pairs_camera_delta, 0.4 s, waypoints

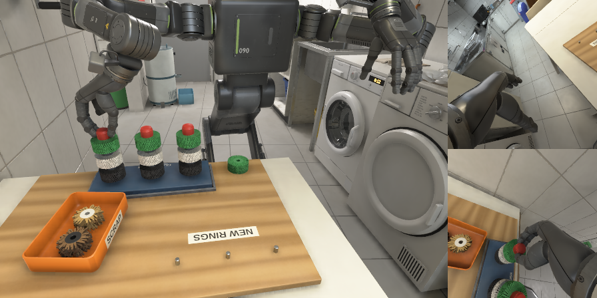R -272 -41 583, -1 87 49, -98 -11 17, 20, tips 14 29 124, 24 64 125, 6 64 125, -10 43 56, -22 42 51. L 370 -161 615, -1 87 50, -20 -49 85, 96, tips 15 12 123, 21 -106 124, 4 -106 125, -13 -107 122, -28 -104 102. Base. Camera 421, 1 -87 -49

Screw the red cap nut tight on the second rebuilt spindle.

R: position x=-1 y=-1 z=+0 rotation rx=+0.3 ry=-7.1 rz=-4.3 grip=+1 thumb thumb_x=+0 thumb_y=-1 thumb_z=+0 index index_x=+0 index_y=+1 index_z=+0 middle middle_x=+0 middle_y=+1 middle_z=+0 ring ring_x=+1 ring_y=-1 ring_z=+0 little little_x=+1 little_y=-1 little_z=+0 | L: position x=+0 y=+0 z=+0 | base forward=+0 left=+0 turn_left=+0.0
